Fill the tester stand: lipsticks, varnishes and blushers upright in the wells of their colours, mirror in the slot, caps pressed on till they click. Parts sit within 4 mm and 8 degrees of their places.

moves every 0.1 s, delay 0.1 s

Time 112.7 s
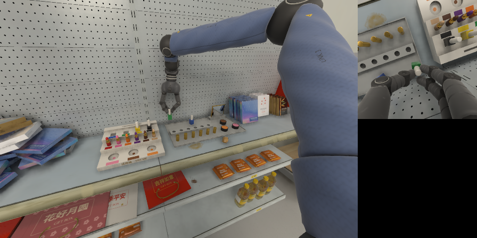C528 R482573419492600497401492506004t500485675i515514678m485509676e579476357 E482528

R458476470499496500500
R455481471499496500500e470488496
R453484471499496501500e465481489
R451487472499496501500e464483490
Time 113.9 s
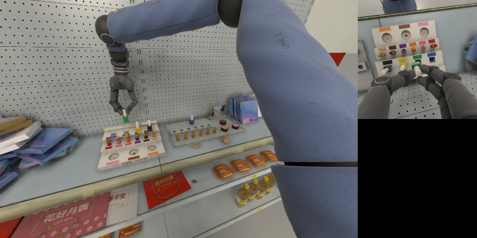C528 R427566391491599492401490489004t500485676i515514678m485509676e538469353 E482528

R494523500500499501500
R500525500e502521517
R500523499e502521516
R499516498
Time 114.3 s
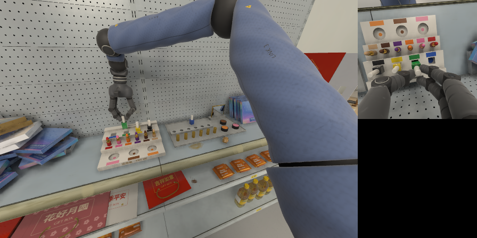C528 R425577392490599492401490488004t500485676i515514678m485509676e537476358 E482528

R499510498
R499504498
hold
hold
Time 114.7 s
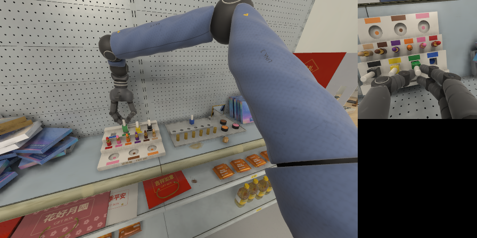C528 R425580392490599492401489488004t500485676i515514678m485509676e538478360 E482528

hold
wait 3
R499500499501500499500
R499502499
R499503498501500499500
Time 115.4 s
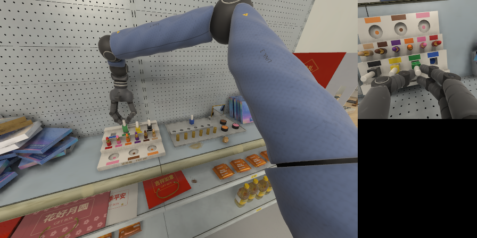C528 R425580392491599493401490488004t500485676i515514678m485509676e537478359 E482528

R500503498501500499500
R499503498
R499504499
R499504499
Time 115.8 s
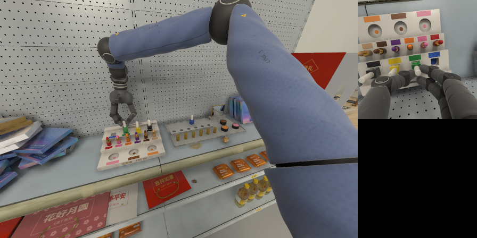C528 R425582392492599493401491488004t500485676i515514678m485509676e536478360 E482528

R500504499
R499504499
R499504499
R499503498
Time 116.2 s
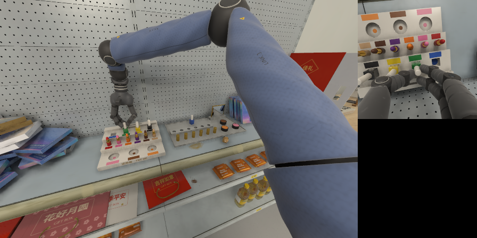C528 R425585392492599493401491488004t500485676i515514678m485509676e536480361 E482528

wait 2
R500498499
hold
Ri500488495
Rt500505499i500491497
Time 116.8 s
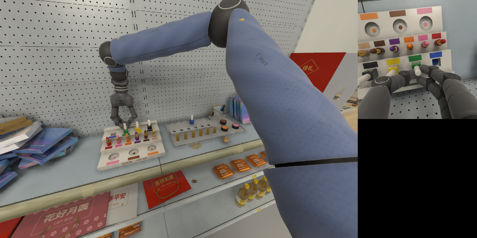C528 R425585392492599494401491488004t500485676i515514678m485509676e537480361 E482528

Rt500502500i500497499
R499498498t500499500i500501500m500501500
R499497498t500498499i500502500m500502500
R500496498t500497499i500503499m500504500
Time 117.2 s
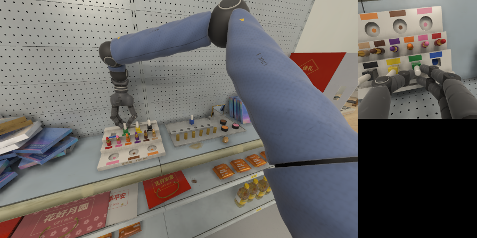C528 R425585392492599494401491488006t500484676i515515679m485509676e536480361 E482528

R501491498t500496499i500504499m500505500
R504485497500501500500t500488501i500513500m500515502
R514476499500502500500t500488501i500513500m500517502e513488493
R526470502501502500500t500490501
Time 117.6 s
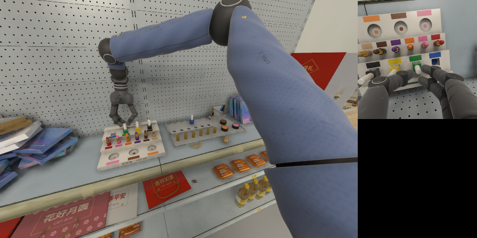C528 R426581391492599494401491489022t500476676i515523678m485518677e540476359 E482528

R538469507501503500500m500508501
R546474512500503499500
R549480517500503499500m500502500e535491494
R549486518500503499500e534493494
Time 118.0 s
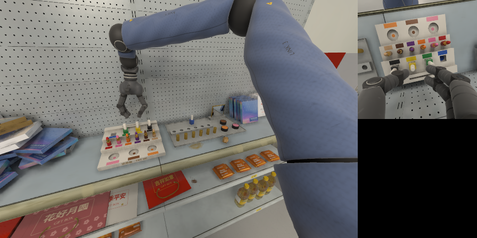C528 R443569396491599495401491493038t500469677i515530678m485529678e556471356 E482528

R550488520500503499500m500501500e534495494
R550491521500503499500e532499495
R550493521500503499500e531500496
R550496521500503499500e530502497
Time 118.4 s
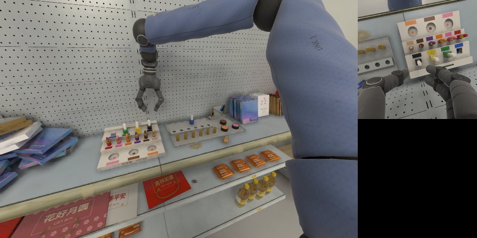C528 R465565405491599495400491497038t500469677i515530678m485530678e572470353 E482528

R549498523501503499500e528503497
R550500524501503499500e526504497
R549501524501503499500
R550503524501503499500
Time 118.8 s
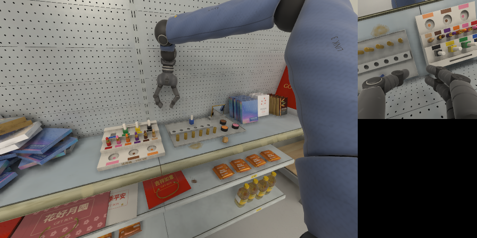C528 R487565416491600496400491501038t500469677i515530678m485530678e585471351 E482528

R548506524501503498500e521508500
R547509525e518508500
R545513526501503499500e517511503
R543517526501503499500e517514505
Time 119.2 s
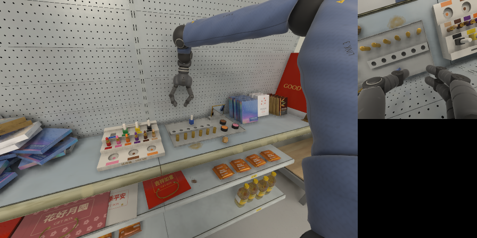C528 R507569427492600497400492505038t500469677i515530678m485530678e594475351 E482528

R537521524501503499500e513515507
R528523520501503499500e509516509
R516524514e504516510
R507522510501502499500e501514510
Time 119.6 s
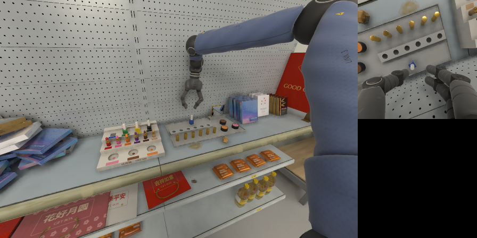C528 R522579437492600497401492509038t500469677i515530678m485530678e599481354 E482528

R501515504
R500509500
hold
R499500499
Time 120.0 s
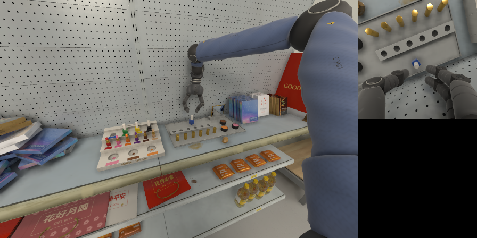C528 R523585439493600498401493511038t500469677i515530678m485530678e599483355 E482528

hold
hold
hold
hold
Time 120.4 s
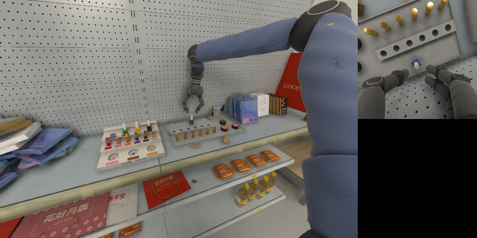C528 R523585439493600498401493511038t500469677i515530678m485530678e599483355 E482528

R500506498t500505500i500495500m500496500
R500514498
R500518498t500505500i500495500m500496500
R500517499t500505500i500495500m500496500
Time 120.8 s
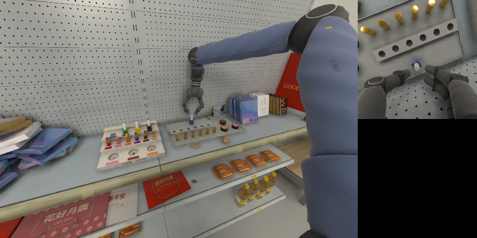C528 R523591439493600498401493510030t500473677i515526678m485526678e600486357 E482528

R499515498t500505500i500495500m500496500
R499510498t500505500i500495500m500496500
R499505499t500505500i500495500m500496500
R499502499t500505500i500495500m500496500
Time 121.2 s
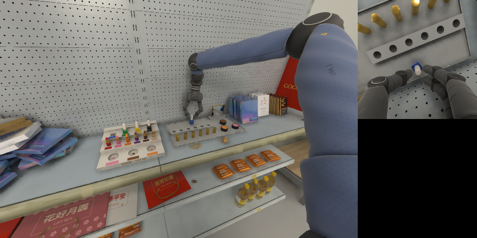C528 R523596439493600498401493511019t500479677i515520678m485522678e601489358 E482528

Rt500505500i500495500m500496500
Rt500505500i500495500m500496500
Rt500504500i500495500m500496500
Ri500499500m500496500
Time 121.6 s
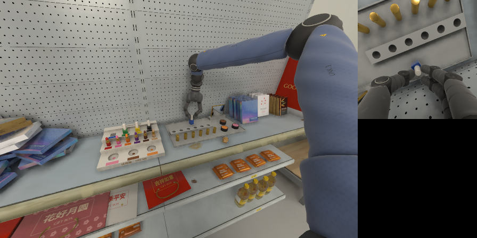C528 R523596439493600498401493511010t500484677i515516679m485517678e601489358 E482528

Rt500500499m500496501
Rt500502499i500498499m500501500
R499496499t500505498i500494498m500499499e497499501
R499493499t500509497i500492497m500496498e496498500
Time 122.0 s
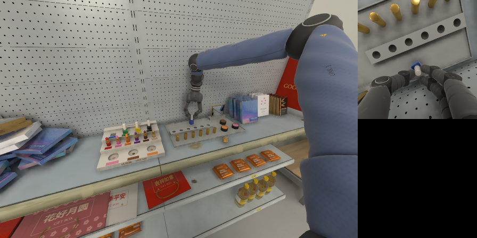C529 R523596439493600498401493511008t500485676i515516678m485515678e601489358 E482528

R499489498500500500500t500510496i500490496m500494497e497497499
R500487498m500495498
R500488499
R500492499t500508497
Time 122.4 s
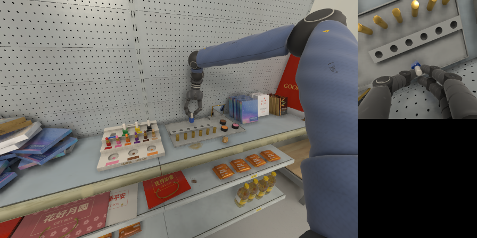C528 R523592439493600498401493510003t500487676i515516678m485510675e601487357 E482528

Ri500489496
hold
hold
R499492497
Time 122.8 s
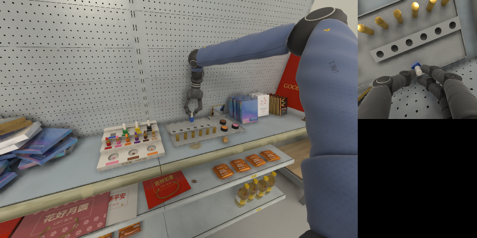C528 R523591439493600498401493511003t500487676i515516678m485510675e600486357 E482528

R498484495
R494472491500501500500
R488463486500502500500e493485492
R478458481500503500500e489481491
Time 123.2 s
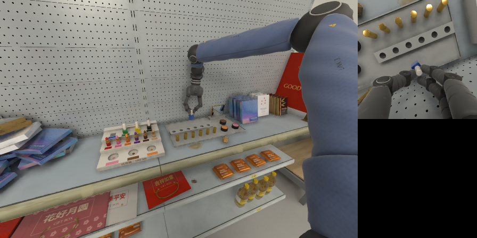C529 R520581436492600498401493512003t500487676i515516678m485510675e600482354 E482528

R470461478499503500500e485483493
R462466476499503501500e481485496
R459472475499503501500
R456476474499503500500
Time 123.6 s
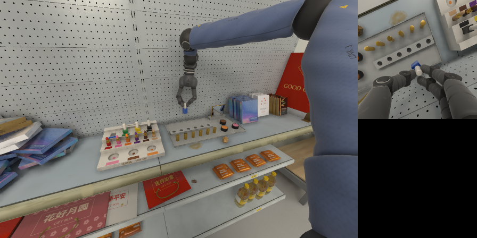C528 R506567427491600498402492517003t500487676i515516678m485510675e594474351 E482528

R454479474499503500500
R452483474e475492502
R452486474500502501500e473486496
R452488475500503501500e471483493
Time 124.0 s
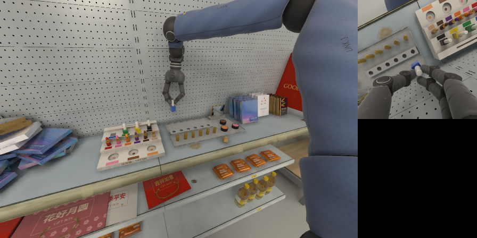C528 R486560416491600498402492520003t500487676i515516678m485510675e583469350 E482528

R451490474499503501500e470489498
R450493475499503501500e471496503
R450495476499503501500e472501506
R451496476500503501500e471502506
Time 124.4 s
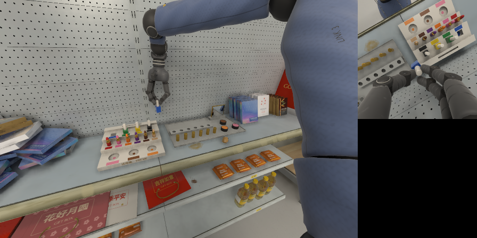C528 R465557406491600498404492525003t500487676i515516678m485510675e569465349 E482528

R450498476500503501500e470503506
R449500476500502501500e467504506
R449502477500502501500e466505506
R449505478499503501500e466507507
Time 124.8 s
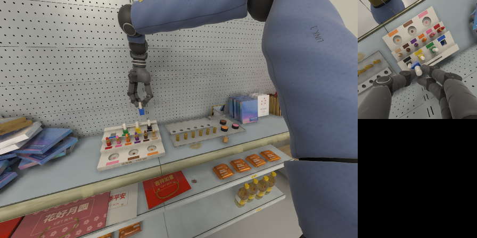C528 R445558396490600498405491529003t500487676i515516678m485510675e555465350 E482528

R449506478499503502500e464508507
R450510480500503502500e464510507
R452514481500503501500e463513507
R455518485500504501500e465516508
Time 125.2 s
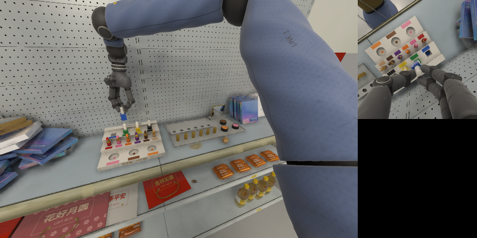C528 R423563388489599498406490533003t500487676i515516678m485510675e538468352 E482528

R462522489500503501500e471518510
R473523495500503501500e480518511
R484523498e488517511
R493522500500501501500e496516511
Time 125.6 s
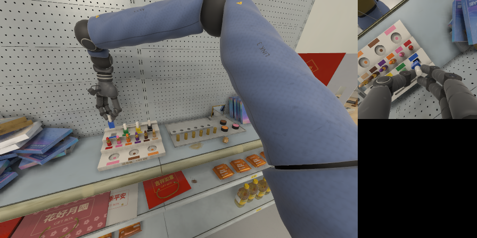C528 R412573386489599498408490537003t500487676i515516678m485510675e528474355 E482528

R498521499e500514511
R499515499e501511508
R499509499
hold
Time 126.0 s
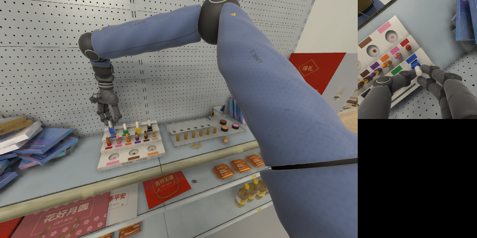C528 R411580386488599498408490537003t500487676i515516678m485510675e528478358 E482528

R500499498
hold
hold
hold
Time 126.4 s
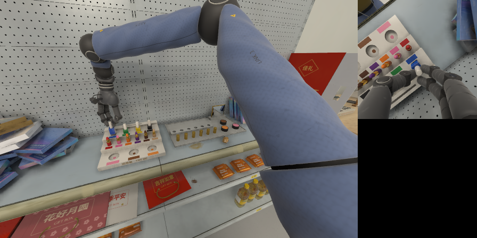C528 R411580386488599498408490537003t500487676i515516678m485510675e528478358 E482528

Rt500507497i500488495
hold
hold
R499500499501500500500
R499503499
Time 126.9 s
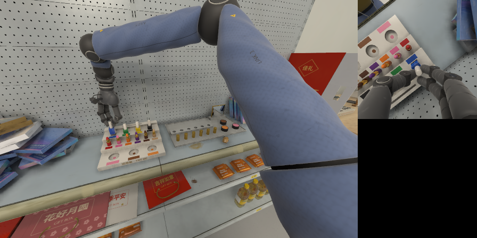C528 R411580386488599499408489537003t500487676i515516678m485510675e528478358 E482528

R499504499501500500500
R499504499
R499503498
R499504498
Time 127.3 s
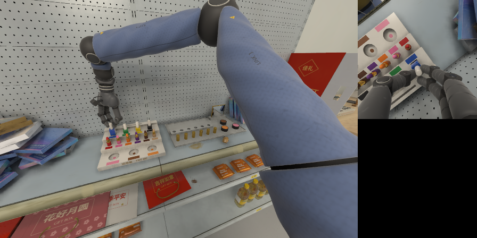C528 R411582386488599499408489537003t500487676i515516678m485510675e528479359 E482528

R500504499
R500504499
R499504499
R499505499
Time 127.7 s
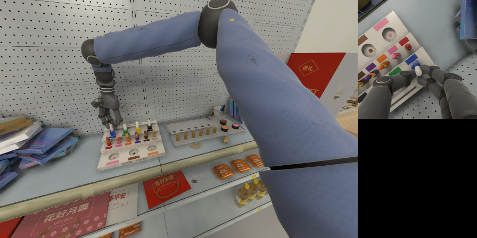C528 R411585386488599499408489537003t500487676i515516678m485510675e528481360 E482528

R499504499
hold
hold
Rt500506498i500490496
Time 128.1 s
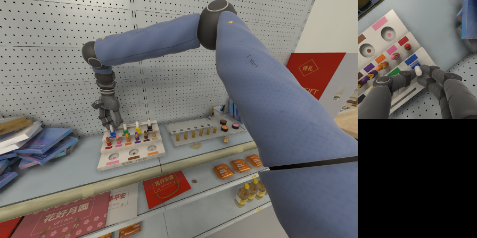C528 R411586386488599499408489537003t500487676i515516678m485510675e528481361 E482528

R499498498t500502499i500496499
R499497498t500499500i500501500
R499496499t500498500i500502500m500502500
R500491499t500497500i500503500m500504500
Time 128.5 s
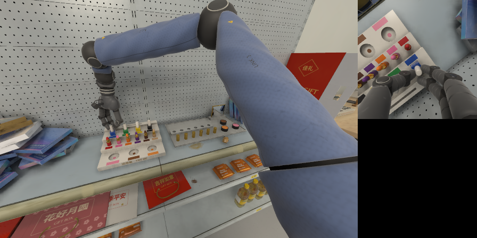C528 R411585386488599499408489537006t500485676i515517679m485510675e528481360 E482528

R501486498t500496499i500504499m500505500
R508482496t500489500i500510500m500513502e507490494
R518481495t500481500i500517499m500521502
R534480497501500499500t500475501i500523500m500528502
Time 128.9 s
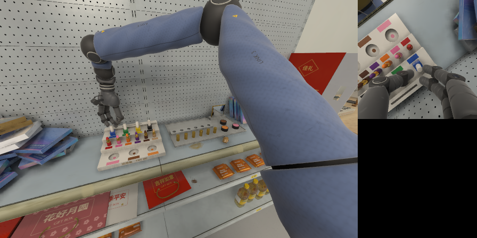C528 R415579385488599500408489537026t500475676i515526678m485522677e533477358 E482528

R547484499t500477500i500521500m500525501
R553488503500500498500e545492499
R555491505t500492500e545492497
R554492505e546494496
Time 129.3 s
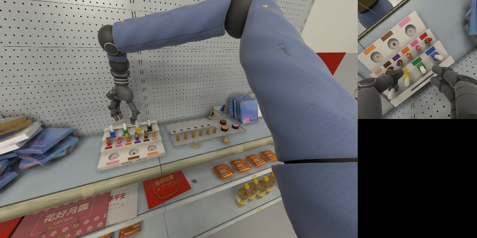C528 R436574387489599500408490537070t500453676i515546678m485545678e552473357 E482528

R555494505e547498496
R556495506500500498500e546500495
R555495507e544501494
R555496508500500498500e544501493
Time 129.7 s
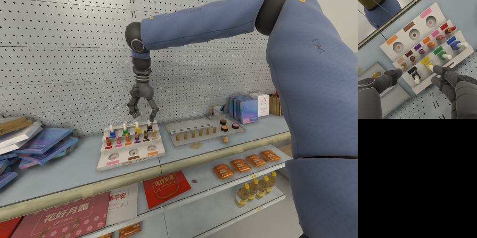C528 R460572390490599501408490537072t500452677i515547678m485546678e573472355 E482528

R555498508e543502492
R554499507e542504492
R555499508500500498500e542505490
R555499508e540506489
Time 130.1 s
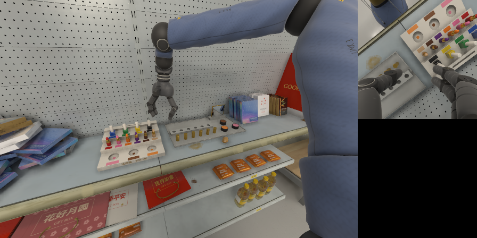C528 R483572394491600500407491537072t500452677i515547678m485546678e593473350 E482528

R554500509500500498500e539508489
R554500509e539508488
R554501509e537509488
R555501509501500498500e537510487
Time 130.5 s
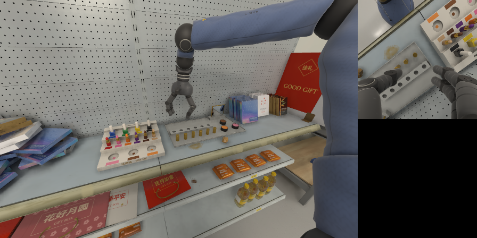C528 R507572399492600500407492537072t500452677i515547678m485546678e610477345 E482528

R554503509e534512487
R554503510e533512487
R554505511500500498500e531513488
R554505511e530514489
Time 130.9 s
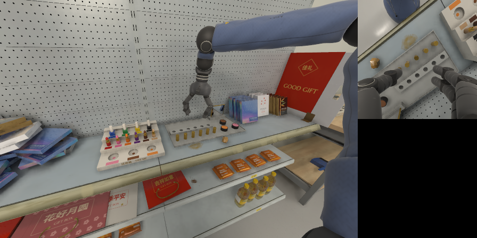C528 R530574403492600501407493537072t500452677i515547678m485546678e626482339 E482528

R554507511501500498500e529516489
R554508512501500498500e527516488
R553510512e525517490
R552512512500500497500e523518492
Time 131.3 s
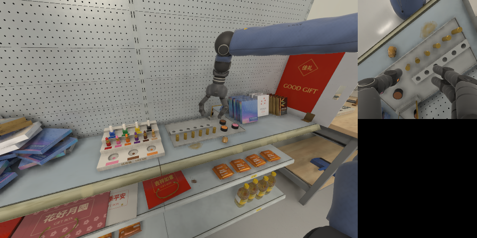C528 R553579409493600501407494536072t500452677i515547678m485546678e638489333 E482528

R550514513e521518493
R542518513501500498500e517518496
R534521513501500498500e513516499
R522522511
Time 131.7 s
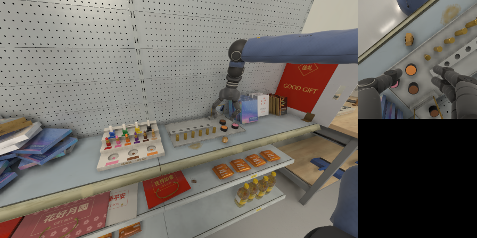C528 R572587415495600501407495536072t500452677i515547678m485546678e646496331 E482528

R511521508501500498500
R504514504
R501508500
R500503498
